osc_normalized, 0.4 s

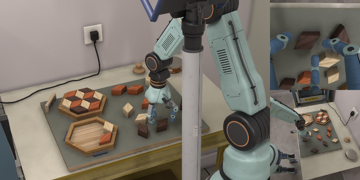R 349 157 78, -1 1 -100, 41 91 0, 54, tips 0 -56 147, 21 12 147, -21 12 146. Base. Camera -928 630 1111, 80 -24 -55, -30 -96 -1

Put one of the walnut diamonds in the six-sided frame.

[0.002, -0.011, -0.021, -0.008, 0.004, -0.007, 0.29, 0.000, 0.034, -0.001, -0.010, -0.006, 0.000, 0.011, -0.006, 0.000, 0.000, 0.000, 0.000]
